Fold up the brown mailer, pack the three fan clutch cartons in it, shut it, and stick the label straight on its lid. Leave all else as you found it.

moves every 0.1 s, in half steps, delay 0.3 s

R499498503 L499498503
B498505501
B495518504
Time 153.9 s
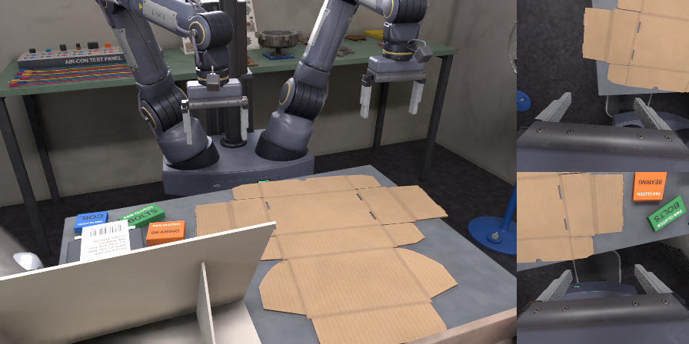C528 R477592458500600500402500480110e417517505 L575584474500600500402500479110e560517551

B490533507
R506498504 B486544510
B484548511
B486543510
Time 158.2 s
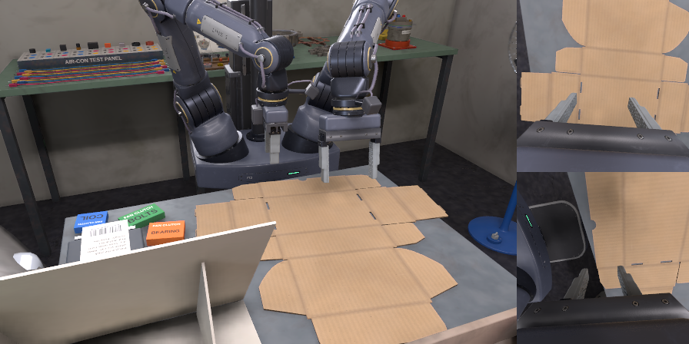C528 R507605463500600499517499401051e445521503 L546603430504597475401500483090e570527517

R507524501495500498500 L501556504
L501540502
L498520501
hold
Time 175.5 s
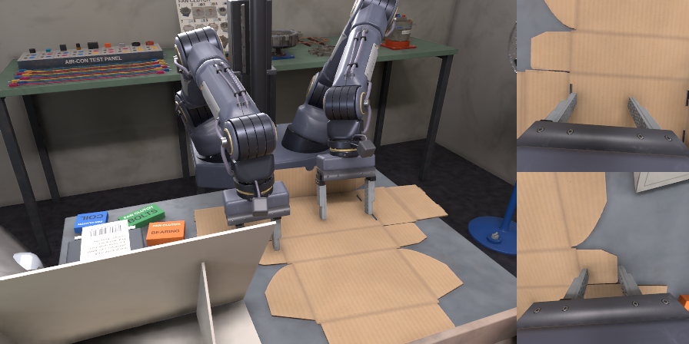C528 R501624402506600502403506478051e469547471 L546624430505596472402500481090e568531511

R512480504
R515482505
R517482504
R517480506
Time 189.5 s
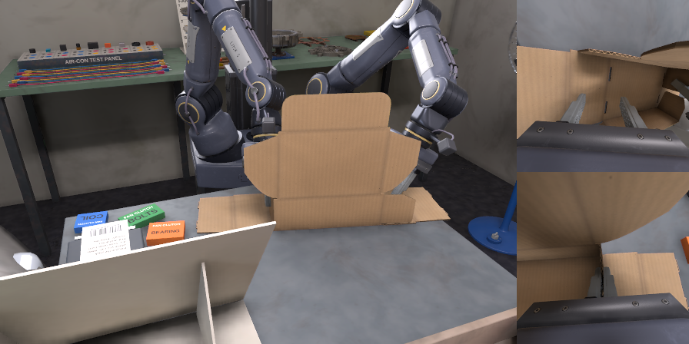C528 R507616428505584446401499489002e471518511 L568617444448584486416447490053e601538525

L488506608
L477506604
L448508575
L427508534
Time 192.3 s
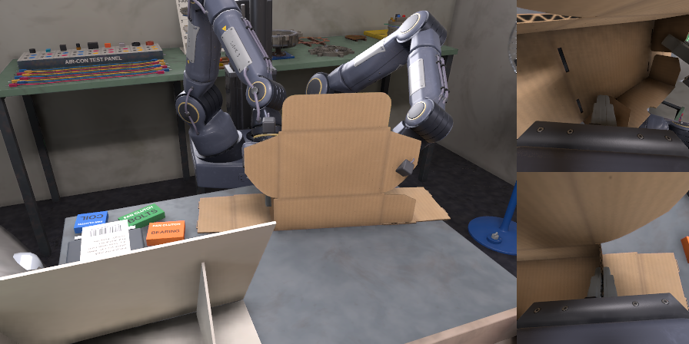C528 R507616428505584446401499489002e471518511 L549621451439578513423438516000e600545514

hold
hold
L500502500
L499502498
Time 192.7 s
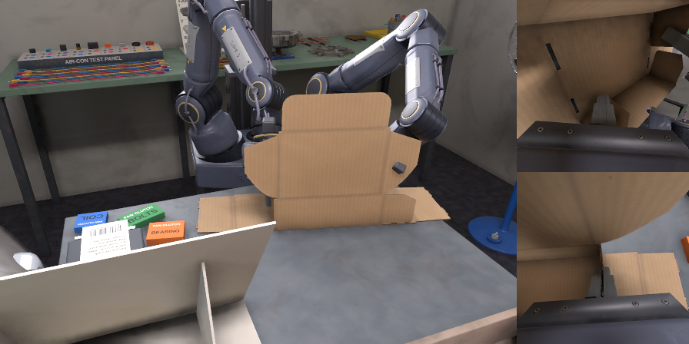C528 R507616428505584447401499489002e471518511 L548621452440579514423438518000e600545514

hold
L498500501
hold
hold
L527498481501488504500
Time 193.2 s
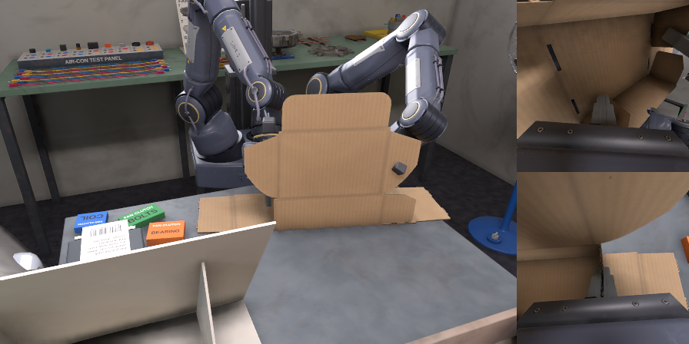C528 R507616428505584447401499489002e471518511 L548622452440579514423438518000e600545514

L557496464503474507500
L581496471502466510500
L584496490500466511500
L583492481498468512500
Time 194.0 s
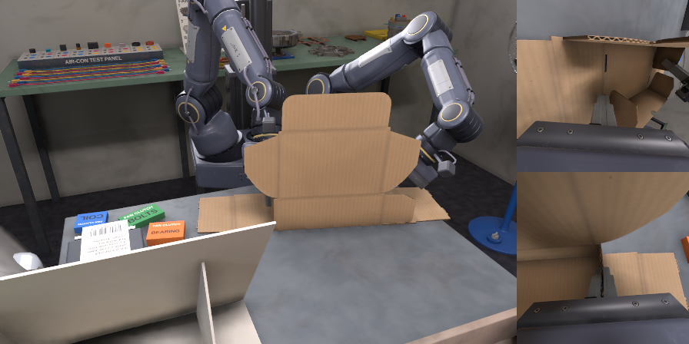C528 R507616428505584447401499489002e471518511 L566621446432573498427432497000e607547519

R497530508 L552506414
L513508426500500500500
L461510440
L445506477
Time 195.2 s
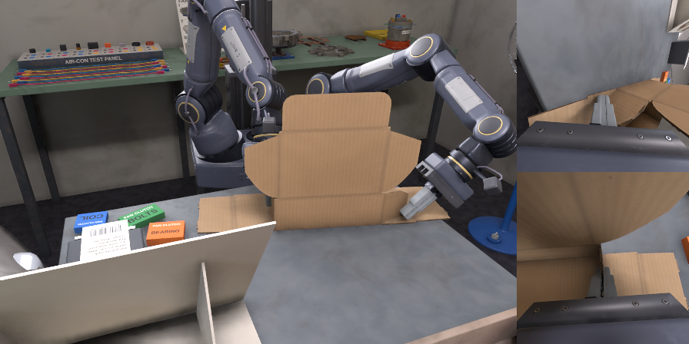C528 R507616428505584447401499489002e471518511 L575622428431571486429430494000e607557510

L442494512499480496500
L444492501499480496500
L445494492499482496500
L449494482495482498500
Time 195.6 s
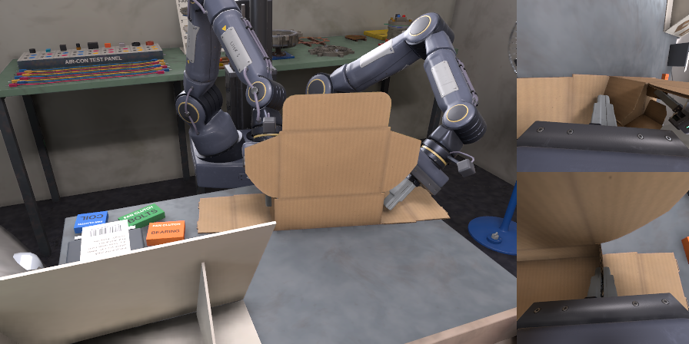C528 R507616428505584447401499488002e471518511 L567621435435572474428432491000e608547521

R497530508 L456494472490480497500
L465494462486482497500
L471494456486484497500
L484496466490488497500
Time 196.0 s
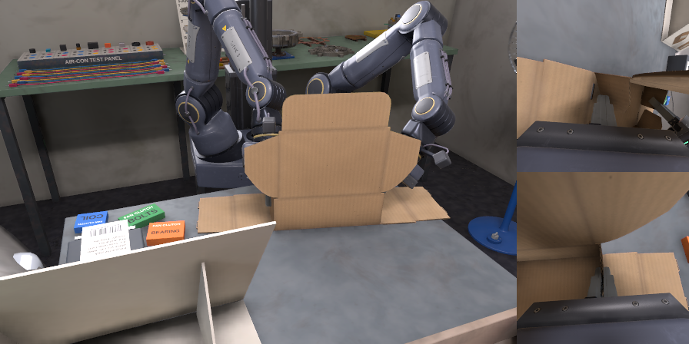C528 R507616428505584446401499489002e471518511 L558620434441573466427433483000e603541523

hold
L499500496
hold
hold
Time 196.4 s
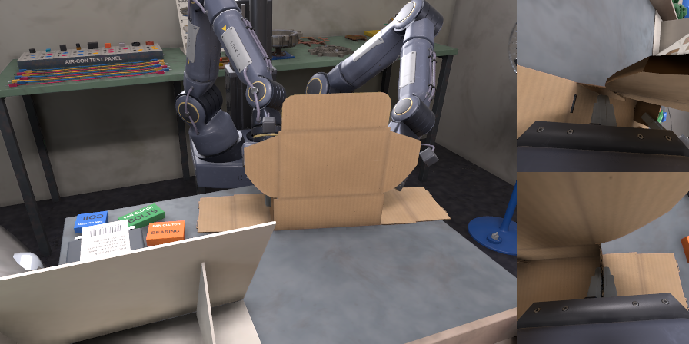C528 R507616428505584446401498489002e471518511 L551619426448571452429433479000e599539520

L508502514504506500500
L519504537510514503500
L534506547515520505500
L545506542515524505500
L554506528510526504500
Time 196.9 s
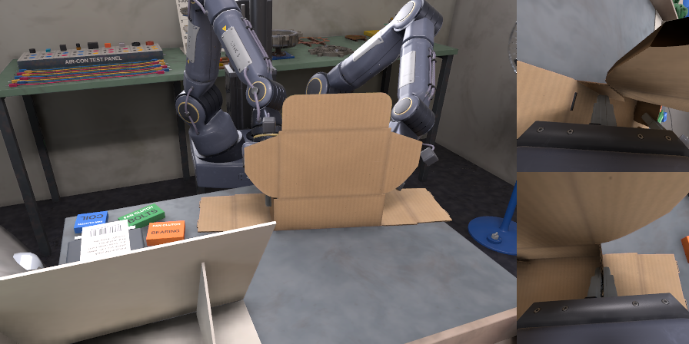C528 R507616428505584446401499489002e471518511 L551619428447571454428434480000e599539521

L561506516506526504500
L564500519513526499500
L568490531524526490500
L581488534524520486500
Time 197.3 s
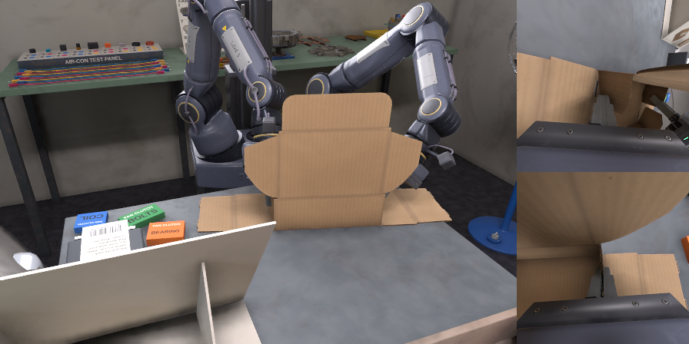C528 R507616428505584446401499489002e471518511 L560620435439573468427433485000e604542523

L592496530516512487500
L599506525509506490500
L601508522505502491500
L596508519501500493500
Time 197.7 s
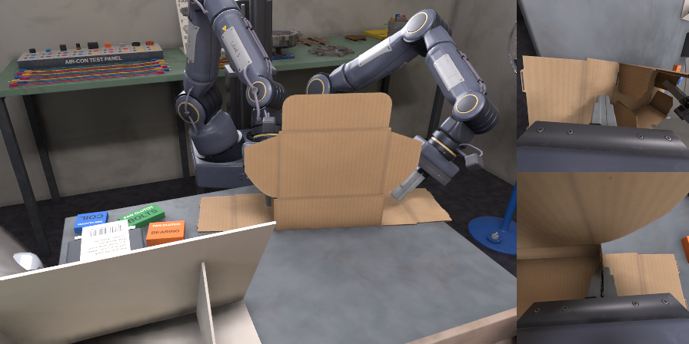C528 R507616428505584446401499489002e471518511 L577619441440579489422439489000e606546520

L587508519501500493500
L566508514
L549506510500500496500
L528502506
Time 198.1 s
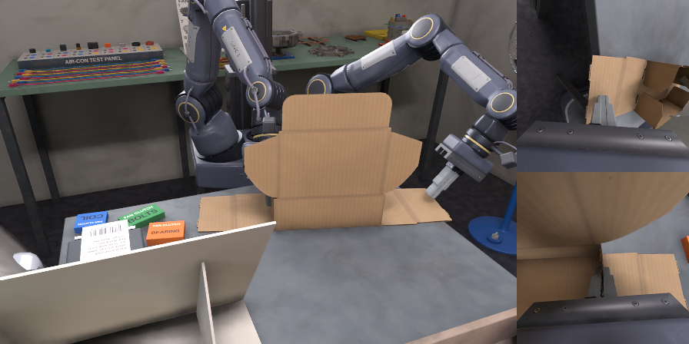C528 R507616428505584446401499489002e471518511 L597620445444582493419443489000e609548521

L512500502
hold
hold
hold
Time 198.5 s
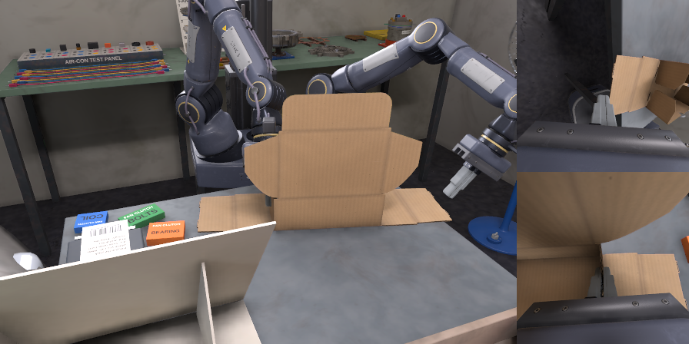C528 R507616428505584446401499489002e471518511 L606621447446584493417445489000e612551522

hold
hold
L497498499
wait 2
L498498501
hold
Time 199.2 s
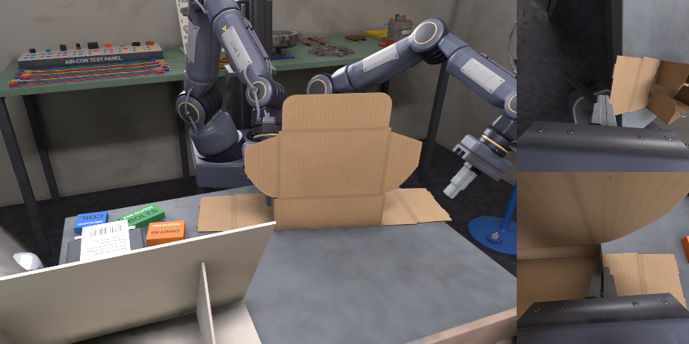C528 R507616428505584446401499489002e471518511 L606621447446584493417445489000e612551522

L493490503500502496540
L471464509501504482540
L450438514501506471540
L431428517495504465540
L427438517486502465540
L419452513473498466540
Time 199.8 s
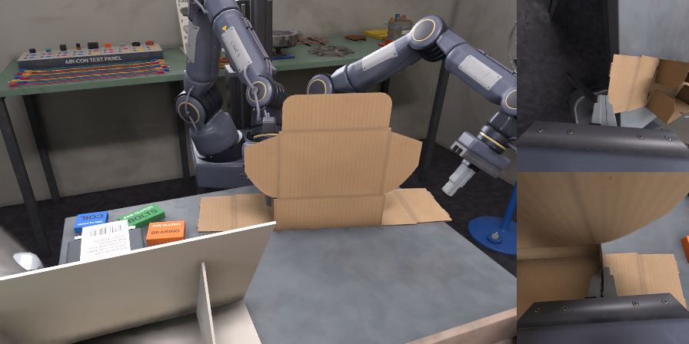C528 R507616428505584447401498489002e471518511 L604619447450586494415449489000e609547523

L415466508464494469528
L417476508458492472500
L417478508456492472500
L414478507456492472500
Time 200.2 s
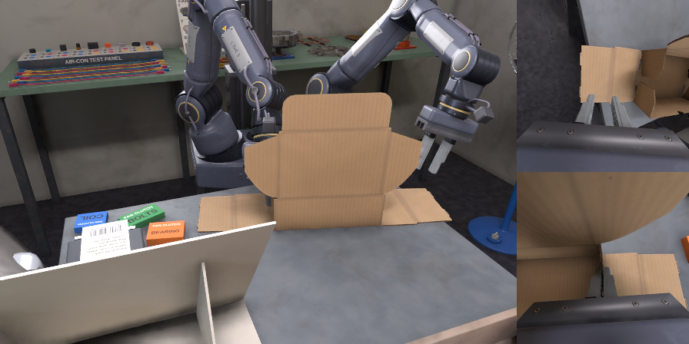C528 R507616428505584447401498489002e471518511 L589606450472595485404471494036e597530534

L418484505457492474500
L425506502461494477500
L443536497470496484500
L463568489480498493500
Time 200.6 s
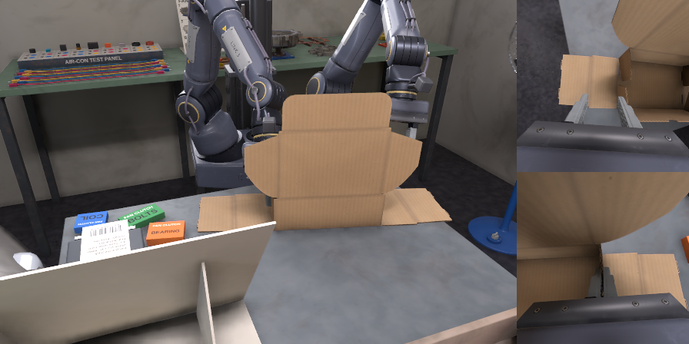C528 R507616428505584447401499489002e471518511 L574602452491591460401487495050e586520550

L481584480
L494580470
L500558463
L505530464
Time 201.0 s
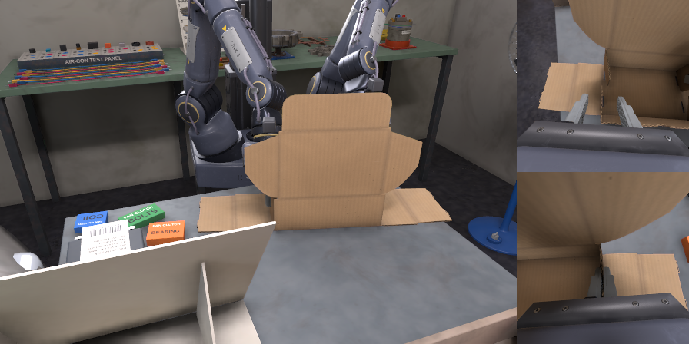C528 R507616428505584447401499489002e471518511 L560607452505578437400501492050e581518549

L503510471497500499500
L504500477
L503498480
L504494479502498499500
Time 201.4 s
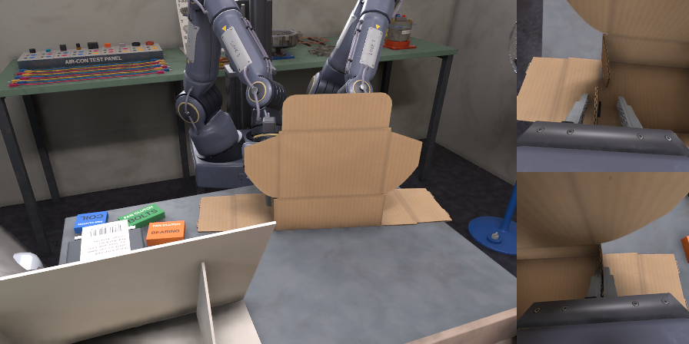C528 R507616428505584447401499489002e471518511 L559620445505577437400500492050e579521534

L507486474506498500500
L509476464517498500500
L514474464527500502500
L526482479523502504500
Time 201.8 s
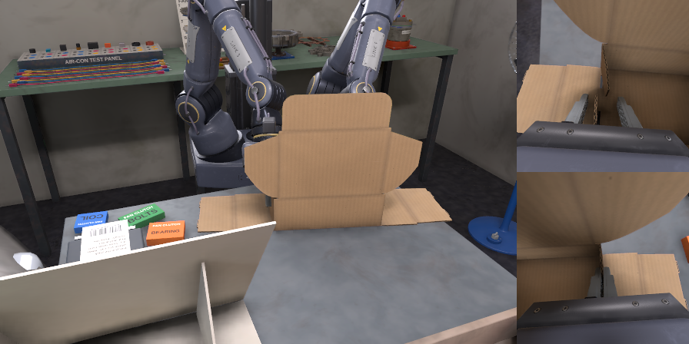C528 R507616428505584447401499489002e471518511 L559620441505577437400500492050e579522532

L538492493513502501500
L539498499506500500500
L529498501
L517492504
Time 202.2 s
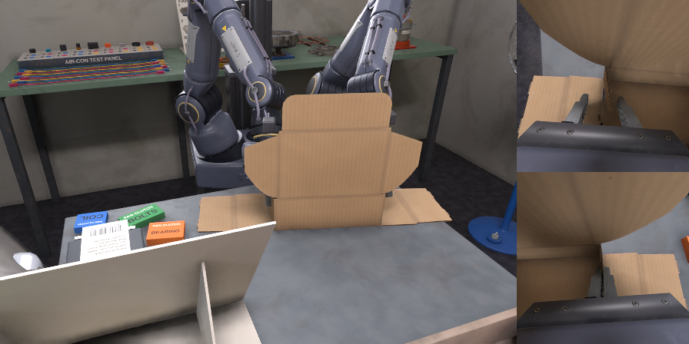C528 R507616428505584447401499489002e471518511 L562615434504585448400500492050e584525528

L505476507500500500500
L494442513506500500500
L497422519517500504460
L519438520527502513460e522506513
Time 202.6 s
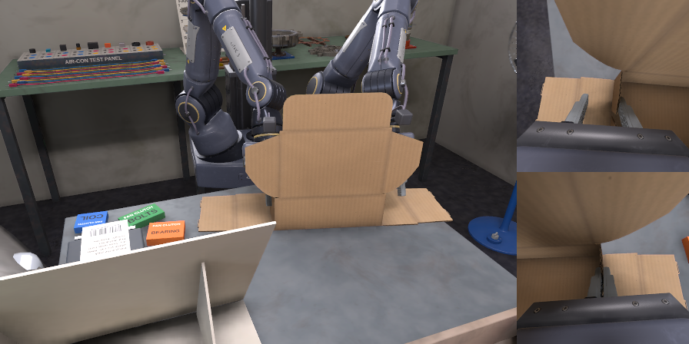C528 R507616428505584447401499488002e471518511 L568615435504587451400500492050e586526529

L546466518534504521460e538522493
L567498516537506528460
L576514512539508532467
L585526513538508536500
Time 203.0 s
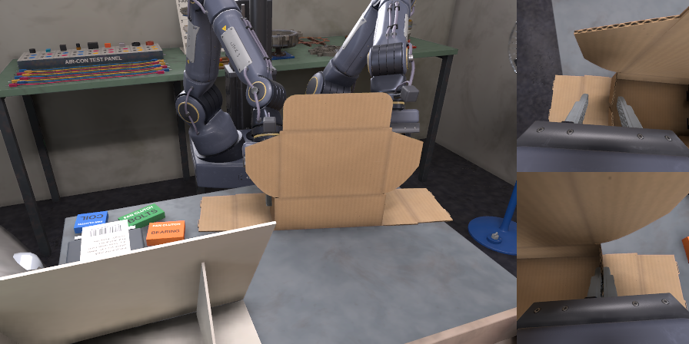C528 R507616428505584446401499488002e471518511 L569602438501592460400497492047e588525534

L584532511532506537500
L582544512523504536500
L575554509513504533500
L566558508504502531500
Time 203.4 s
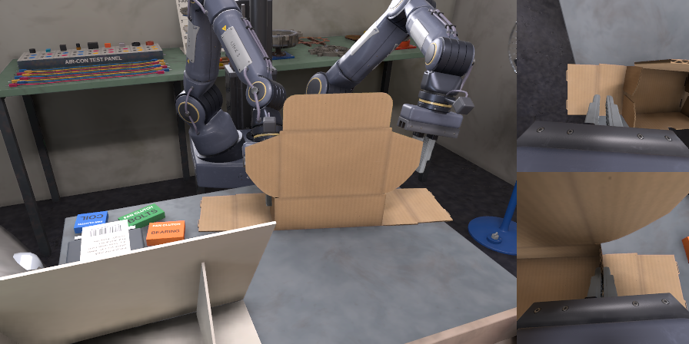C528 R507616428505584446401499488002e471518511 L584603441479597485403478494004e598534527

L556554505500500526500
L541540505499500518500
L527528502498500512500
L513514501499500507500
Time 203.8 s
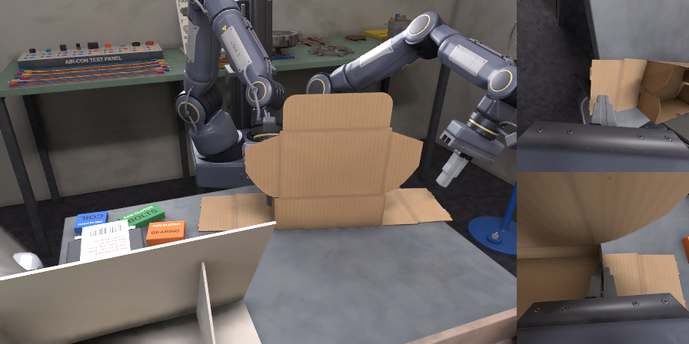C528 R507616428505584446401499488002e471518511 L600614443455589497411455493000e609549520

hold
hold
hold
L493516499500500500500
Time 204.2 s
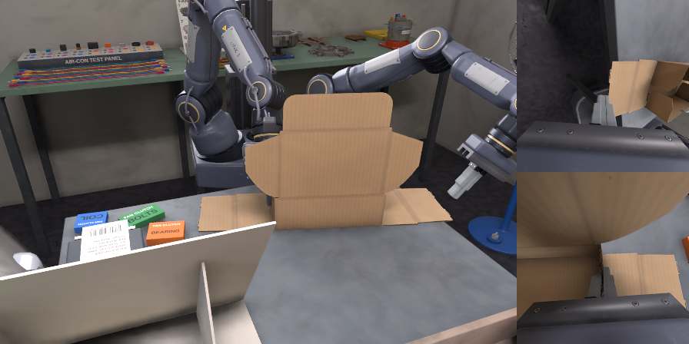C528 R507616428505584446401499488002e471518511 L607620444446584496416446494000e614556519

L488534498501500502500
L487546499500500504500
L487544499500500504500
L476528499
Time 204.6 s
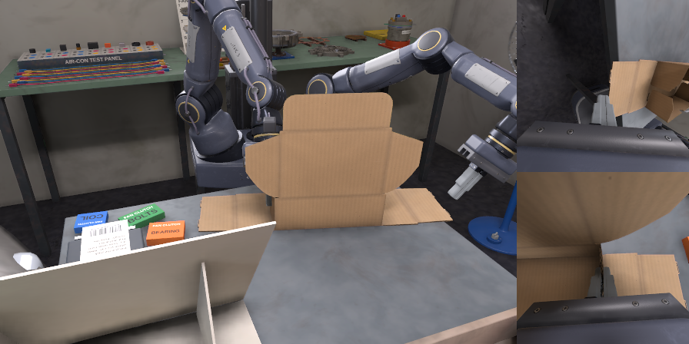C528 R507616428505584446401499488002e471518511 L607621444446584496416445494000e614557519

L464512497501500502500
L471492499499500503500
L485480500500500504500
L496472500500500504500
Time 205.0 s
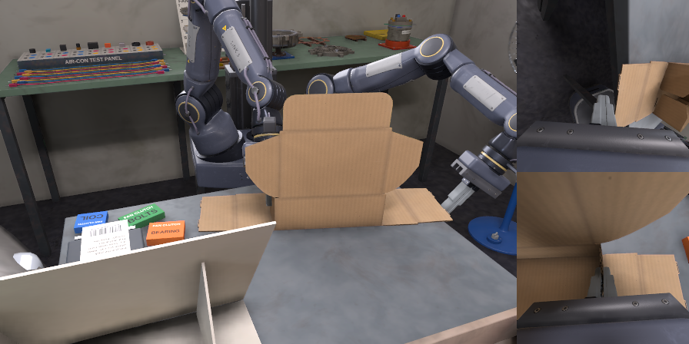C528 R507616428505584446401499488002e471518511 L604630443443582496418443494000e615560518

L493470499500500504500
L487464499500500504500
L478456498500500504500
L467456498500500504500e497486508
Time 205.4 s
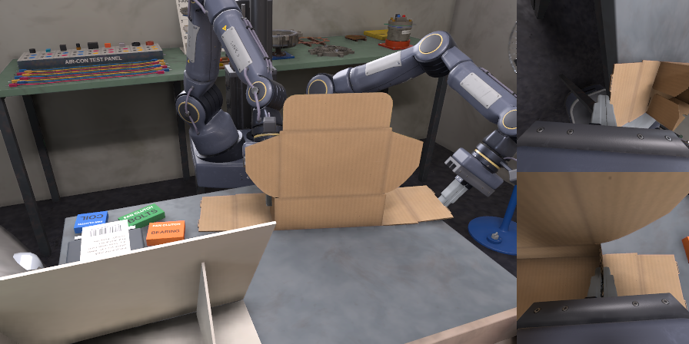C528 R507616428505584446401499488002e471518511 L600627443442581496419441494000e614558518

L460458497500500504500
L462458498500500504500
L464458497
L464460497
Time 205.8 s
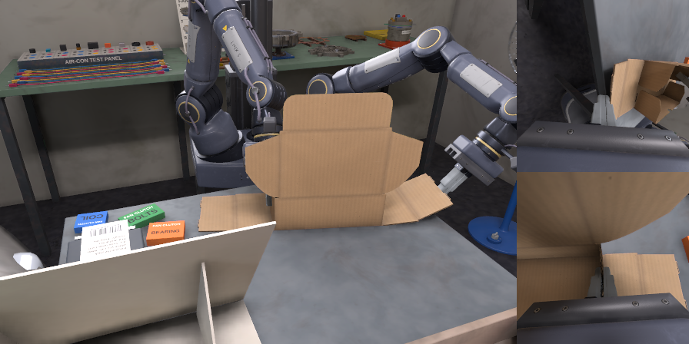C528 R507616428505584447401499489002e471518511 L597619443439579495421439494000e613555520

L466460496500502500540
L464462495500500500540
L459466495499500498540
L451476492501500497540
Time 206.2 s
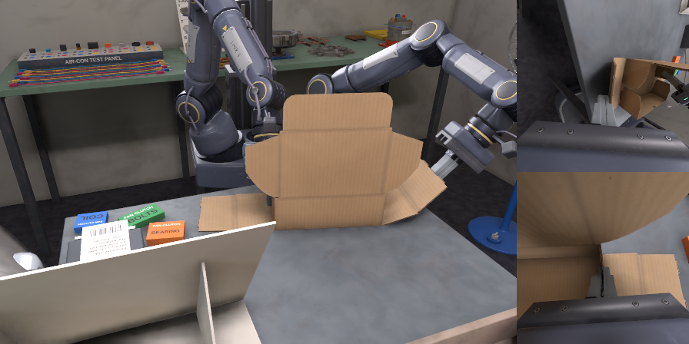C528 R507616428505584447401499488002e471518511 L590610442437578495422437494000e611551521

L449488491501500497540
L451494492497500497540
L453500491492500497535
L455506490490500497500
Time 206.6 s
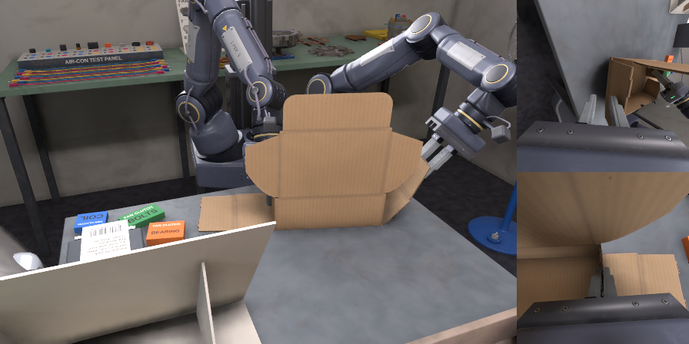C528 R507616428505584447401499488002e471518511 L582603441438579495422438494031e608547521

L461510490490500497500
L474508493
hold
L497504499
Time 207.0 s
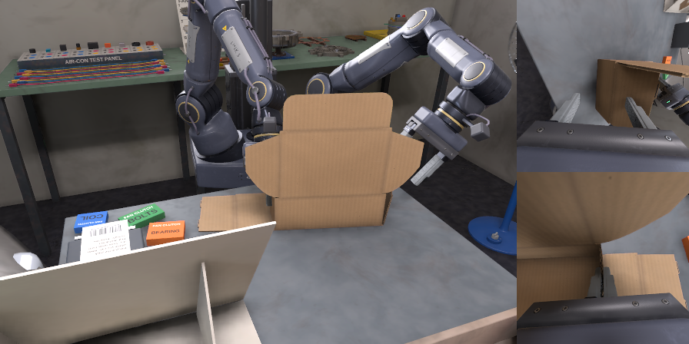C528 R507616428505584447401499488002e471518511 L573603440440579492421439496080e606544521

hold
L497502499499500498496
L487502499
L471502497497500497500
L460502497495500498496
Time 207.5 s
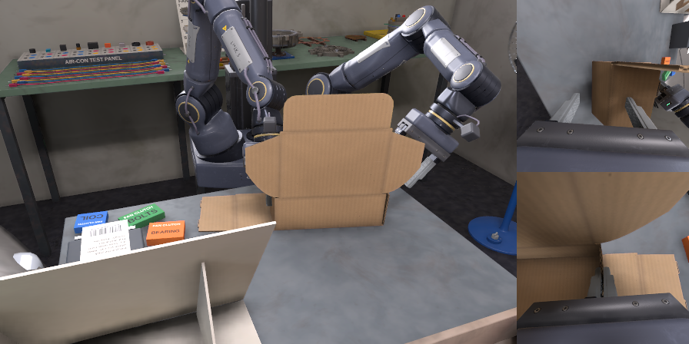C528 R507616428505584447401499488002e471518511 L570604439440579490420440498080e605544522

L455500496492500497500
L457504496488498492496
L459510495484498487500
L468516496483498485496
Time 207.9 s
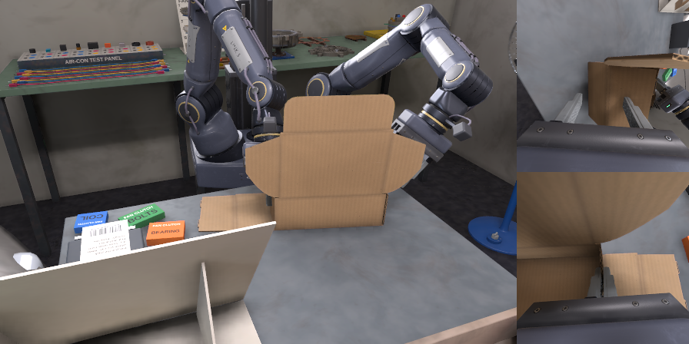C528 R507616428505584447401499488002e471518511 L566604438441580488420441499072e604542522

L480516497487498484500
L487518499488496481496
L489516500490496480500
L494524500488494477496
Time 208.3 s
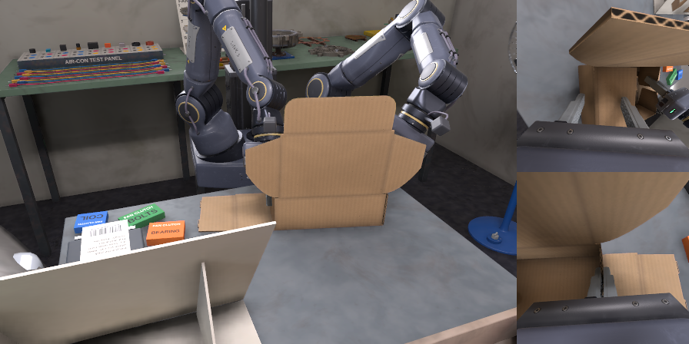C528 R507616428505585447401499488002e471518510 L559606437447583480415447504063e601538524

L497530499486492471500
L502536499485488467496
L506536500483486464500
L509536501484486466496
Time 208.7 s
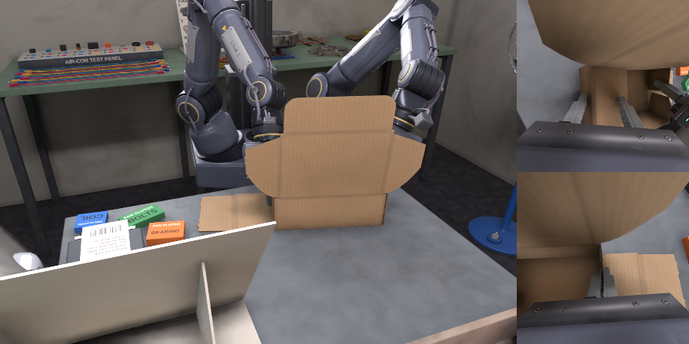C528 R507616428505585447401499488002e470518510 L557608437457586473410457505055e597534527

L510532503484486466500
L513522501485486469496
L515510500490488474500
L518504501493492483496
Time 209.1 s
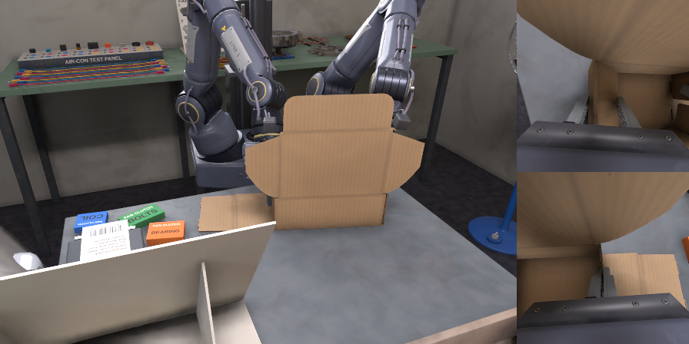C528 R507616428505585447401499488002e470518510 L558616437483589458402482500047e589528528

L517502500497496493500
R494532507 L513500499499498498496
hold
L507498501501498497496
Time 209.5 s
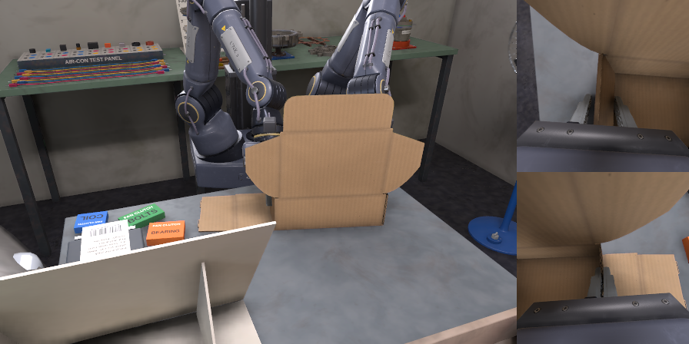C528 R507616428505585447401499488002e470518510 L560619438503587450400499493040e579524528

hold
L507498501500500500496
L506498500500500500500
L506498500502500499496
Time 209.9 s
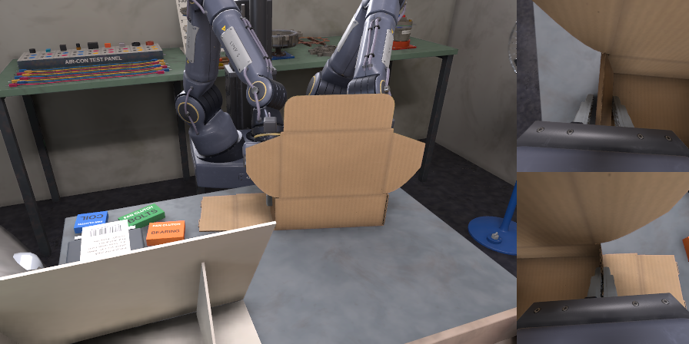C528 R507616428505585447401499488002e470518510 L561619438504587450400500493032e579523528

hold
L507498501500498500496
hold
L507498501499500498496
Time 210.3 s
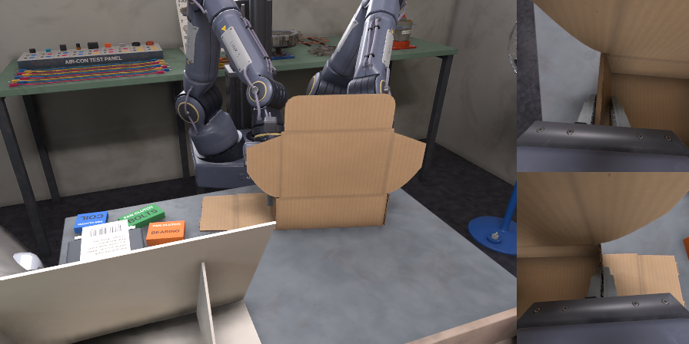C528 R508616428506585447401499487002e470518510 L561619437503587450400500493025e579524528

L504498500501500497500
L504498500501500497496
hold
L503496501500498500496
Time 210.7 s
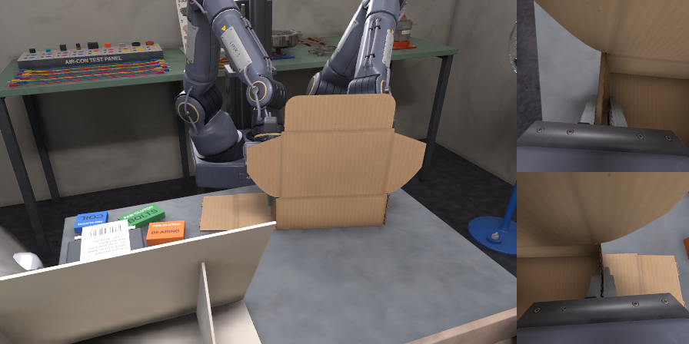C528 R508616428506585447401499487002e470518510 L561619438503587450400499492019e579524528

hold
hold
hold
hold
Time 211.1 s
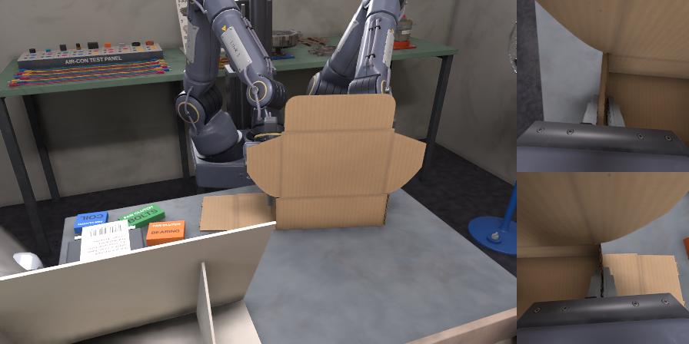C528 R508616428506585447401499488002e470518510 L562619438504587450400500493014e579524528

hold
hold
L501494519490500497505
L501492539481502497500
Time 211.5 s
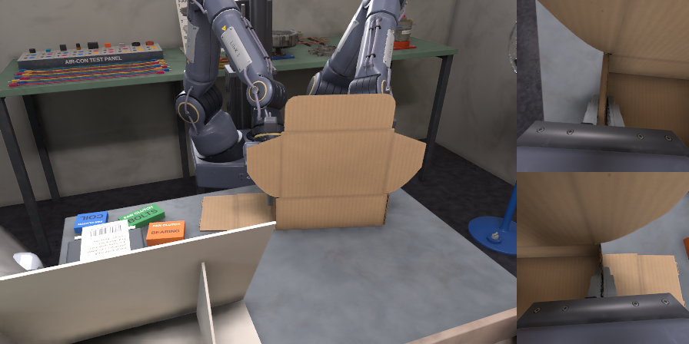C528 R508616428506585447401499488002e470518510 L562619438504587450400500492014e579524528

L502500542477502496500
L505510533480500497500
L503516523487500499500
L504520511
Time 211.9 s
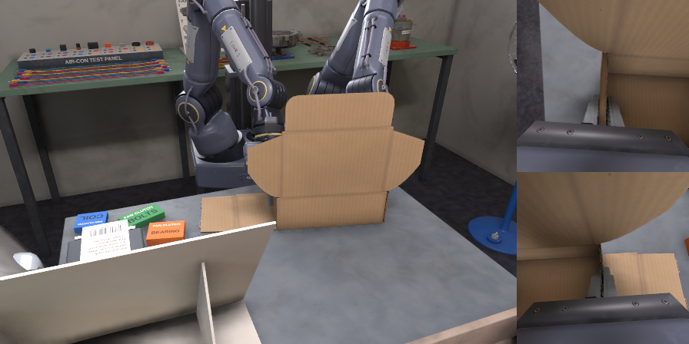C528 R508616428506585447401499487002e470518510 L562619441504583445400500493013e577521532

L509518496
L512514487
L513510480
L514506477
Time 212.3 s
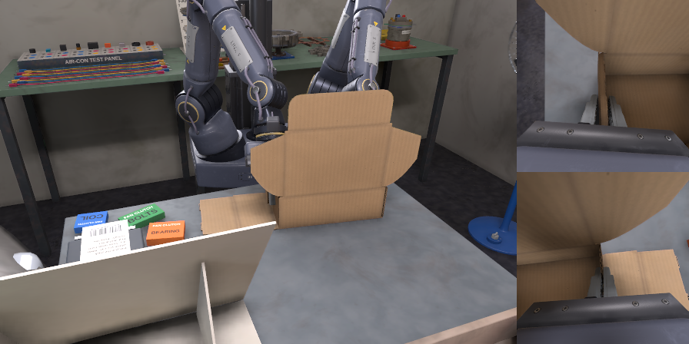C528 R509616429507585448401499485002e470518510 L561619445504577437400499493018e572518535

L516500470500500496500
L517498463507500495500
L514500460511500496500
L505508470514498498500
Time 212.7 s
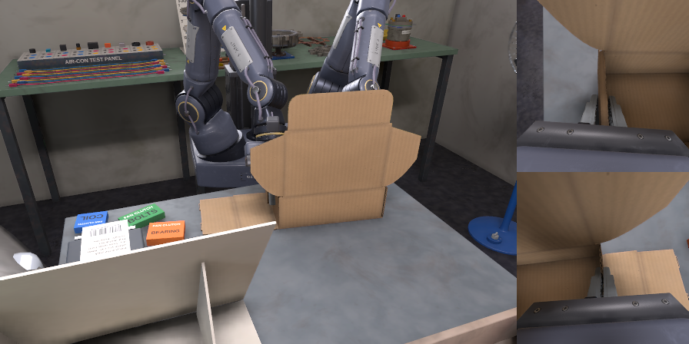C528 R509616429507585448401499485002e470518510 L561619445503579438400498493019e574519535

L503510480515500500496
L500506489
L500504496502500499500
hold
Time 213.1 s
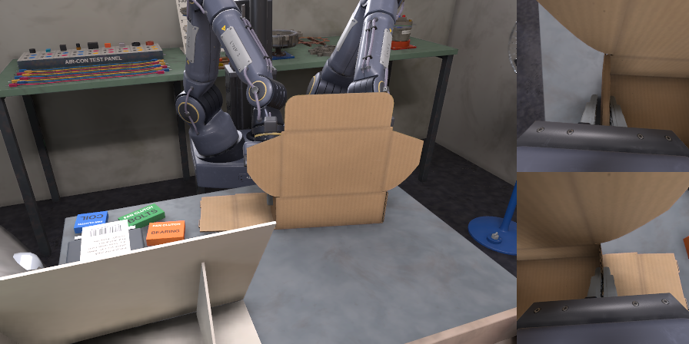C528 R508616429506585447401499487002e470518511 L563619439504584446400500493019e578523529

L502502499500500500496
hold
L504502500500500500497
hold
